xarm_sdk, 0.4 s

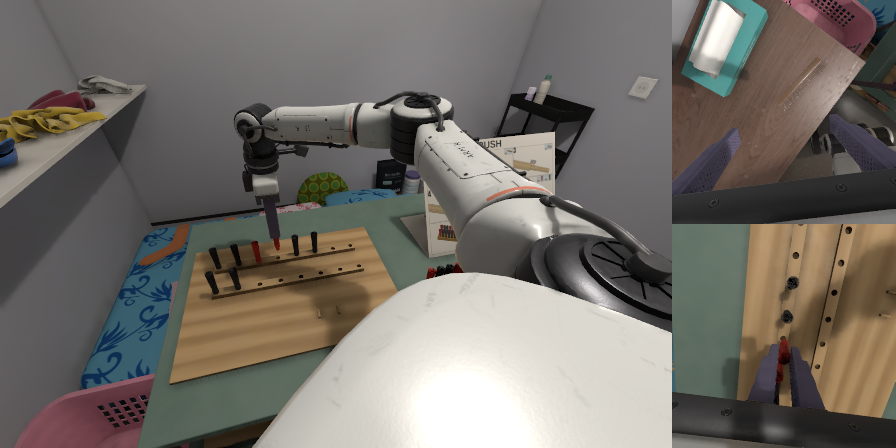R 546 -417 876, 0 0 -100, -75 66 0, 16. L 491 385 1043, 0 0 -100, 0 -100 0, 128. Base. Head -55 38. Camera 120 -71 1308, 45 -65 -62, -82 -57 0
right.set_servo_cartesian([546.4, -417.1, 876.3, -179.9, 0.1, -131.0])
right.set_gripper_position(105)
left.set_servo_cartesian([491.1, 385.1, 1043.2, -180.0, 0.0, 0.0])
left.set_gripper_position(850)
base.move(0.0, 0.0, 0.0)
head.move(-55.0, 38.1)

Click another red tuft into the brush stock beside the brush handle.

right.set_servo_cartesian([470.3, -448.8, 948.8, -180.2, 0.0, -131.0])
right.set_gripper_position(79)
left.set_servo_cartesian([490.8, 385.1, 1043.4, -180.0, 0.0, 0.0])
base.move(-0.3, 0.0, 0.0)
